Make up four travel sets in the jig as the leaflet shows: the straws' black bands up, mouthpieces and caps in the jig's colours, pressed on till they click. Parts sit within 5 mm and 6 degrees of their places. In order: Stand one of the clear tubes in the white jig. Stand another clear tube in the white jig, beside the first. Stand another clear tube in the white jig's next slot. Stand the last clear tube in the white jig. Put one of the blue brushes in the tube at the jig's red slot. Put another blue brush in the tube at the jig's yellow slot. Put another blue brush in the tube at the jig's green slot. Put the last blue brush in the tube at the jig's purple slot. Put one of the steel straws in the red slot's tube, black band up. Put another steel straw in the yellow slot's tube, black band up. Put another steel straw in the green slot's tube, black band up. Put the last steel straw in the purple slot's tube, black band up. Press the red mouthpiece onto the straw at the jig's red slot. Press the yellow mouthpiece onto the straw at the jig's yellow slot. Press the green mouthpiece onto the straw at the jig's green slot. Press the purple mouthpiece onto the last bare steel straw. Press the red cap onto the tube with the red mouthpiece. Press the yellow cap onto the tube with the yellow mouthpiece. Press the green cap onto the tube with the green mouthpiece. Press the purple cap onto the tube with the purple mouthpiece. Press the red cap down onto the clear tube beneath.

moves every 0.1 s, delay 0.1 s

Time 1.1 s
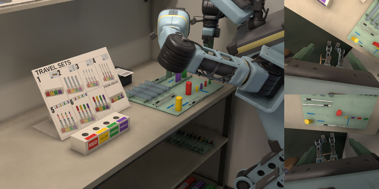C523 R582643690499600501534499594110e612601759 L538641624500600500534500594110e533597548

hold
B500502501
B502506505
B504511510
B505517515
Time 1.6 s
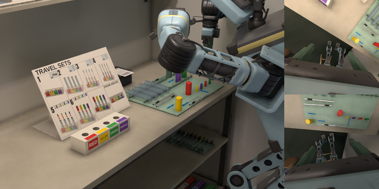C523 R580643687499600501532499595110e609601756 L537641621500600500532500595110e532597544

B506523519
B507527523
B508530526
B509533528
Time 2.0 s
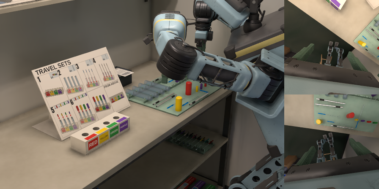C523 R569643672499600501525499597110e593601744 L530641603500600500526500597110e532597526

B509534529
B509535530
B509535530
B509534529
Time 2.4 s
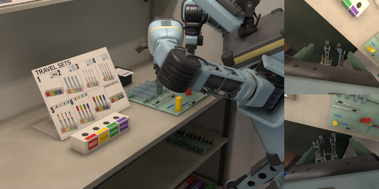C523 R556643651499600501516499599110e573601725 L524641579500600500517500599110e532597503

B508531527
B508529525
B507525521
B506520517
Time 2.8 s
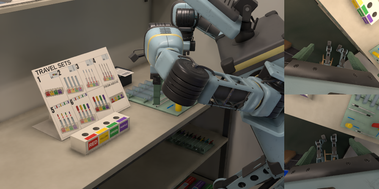C523 R546643633499600501509499600110e558601708 L520641558500600500509500600110e534597483

B504515513
B502510509
hold
hold
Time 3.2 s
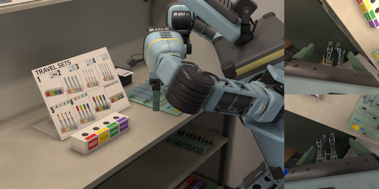C523 R543643626499600501506499600110e553601701 L519641550500600500506500600110e536597476

hold
hold
hold
hold
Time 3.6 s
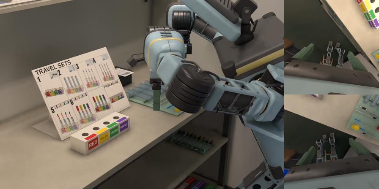C523 R543643626499600501506499600110e553601701 L519641551500600500506500600110e536597476

hold
hold
R500498500e498503499 L500498500e498503500
R500492500e493509498 L500492500e495508502
R500485500500500501500e491510496 L500485500500500501500e493508503
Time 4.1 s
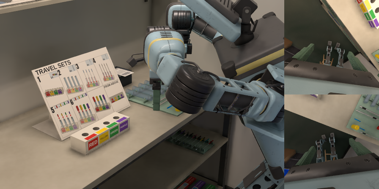C523 R544642626499600501506499600110e552603701 L519640551500600500506500600110e535599477

R500479500e492505494 L500478500e494503504
R501473500e494498493 L501472500e496496506
R501475500500500500500e497494493 L501475500e499492505
R500477500500500501500e500491495 L501477500500500501500e502488504
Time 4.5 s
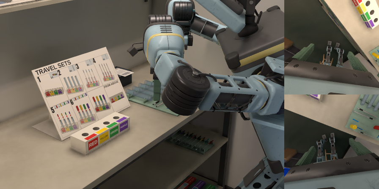C523 R544632626498600501506499600110e549603698 L520629551499600500506500600110e533598479

R500477500e502488495 L501477500e503486504
R501479500e503488495 L501479500e504486504
R501482500e505489496 L500482500e505487503
R500482500e506488496 L500481500e507486504
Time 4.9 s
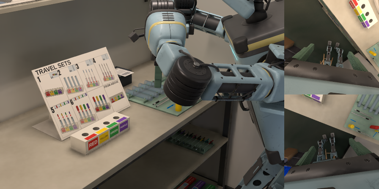C523 R544622626497600501506500600110e551598696 L520619551498600500506500600110e535591480

R500482500e507489495 L500482500e508487504
R500485500e509492495 L499486500e509489504
R499492500500500499500e511495496 L498493500500500499500e511492504
R498500500500500498500e507502497 L498501500500500498500e505501504
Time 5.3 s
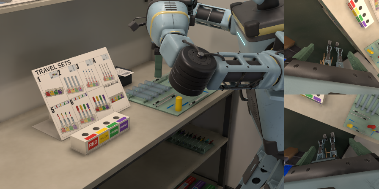C523 R544614626498600501506499600110e555594694 L520612551498600500506500600110e539586482

R498503500 L499504500e500506503
L499504500499500499500
L500496500
hold
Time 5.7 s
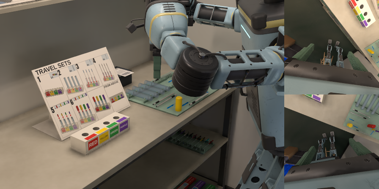C523 R543615626499600501506499600110e555595694 L519613551501600500506500600110e539588483

R502499500500501500500 L502498499
R504500499499502497500 L504499494e505494491
R508500498498504494500e503495504 L508499486e510489482
R516499497497509491500e507488509 L514499476e517485472
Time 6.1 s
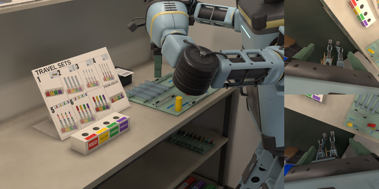C523 R544615626503600500508500600110e556594695 L520613549500600500506500600110e541586479

R523499495495513486500e511484513 L520499469e525483464
R531499492493517480500e515484516 L522499465e531481461
R537498491491521475500e517495518 L522499464e533485463
R540493489492525471500e515505516 L523500464e532496466
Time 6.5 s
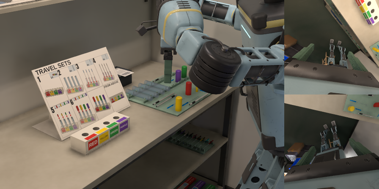C523 R556615623526596488531504595110e562589701 L529613535500600500506500600110e554578463

R539485488494527467500e514509515 L523500465e531504468
R535478487495527464500e514513514 L522499464
R532474486497527463500e515515514 L522499464
R524469487499526463500e516510513 L522499465500500500500
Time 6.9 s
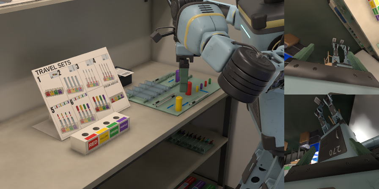C523 R572608618559572462565487575110e568594708 L539613519500600500506500600110e569581449

R516466488501524462500e515506512 L521500466
R509464489501523461500e516505512 L517500472
R504463489502522460500e517505512 L512500481
R495463491502520460500e516504511 L506499491
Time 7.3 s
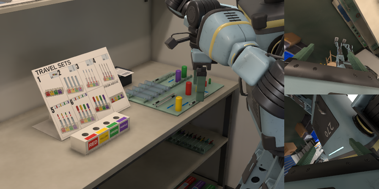C523 R579593612571534438568445548110e575596713 L547613506500600500506500600110e583584441

R486464493502518459500e516503510 L502500497
R480467495503517459500
R476467496503517459500
R470472498502516458500
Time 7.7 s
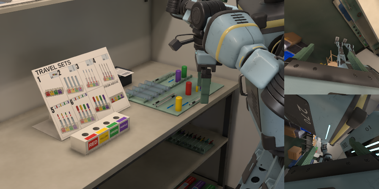C523 R573577609560495420533410529110e582597717 L548613504500600500506500600110e584584441

R463477502501514457500
R458482504500513457500
R456485506500513457500e515497507
R454492510499512457500
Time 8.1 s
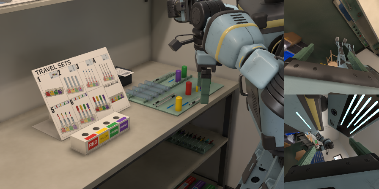C523 R556567610528467410475407526110e588597720 L548613504500600500506500600110e584585441

R451500513498512458500 L500499500
R449507516497512457500
R449512519497512457500
R451519522496512457500
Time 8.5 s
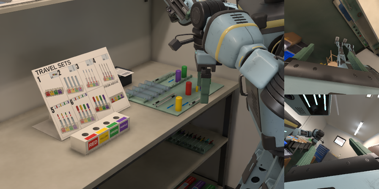C523 R534568616486460410428442538110e594598723 L548613504500600500506500600110e584584441

R453525524495513458500e512496504
R456533527494513458500e512496504
R460540530494514458500e512499503
R465547532494515459500 L500500500
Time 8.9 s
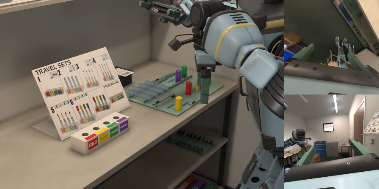C523 R513580627447475419417499555110e600597724 L548613504500600500506500600110e584584441

R469551533494515459500
R477552532495514462500
R485548530497513467500
R491551531497514467500
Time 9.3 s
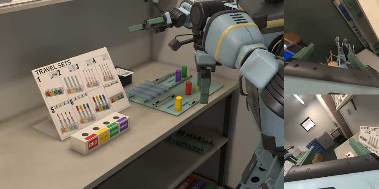C523 R501603641425509434445548568110e603599725 L548613504500600500506500600110e584584441

R497558535498516464500
R505566539500517461500
R514567541502518459500
R523566543505518459500
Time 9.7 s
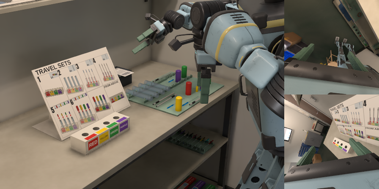C523 R500626655426544449489567574110e605600725 L548613504500600500506500600110e584584441

R532563545509516459500
R538554545513513461500
R540542545515510464500
R537530543516507469500
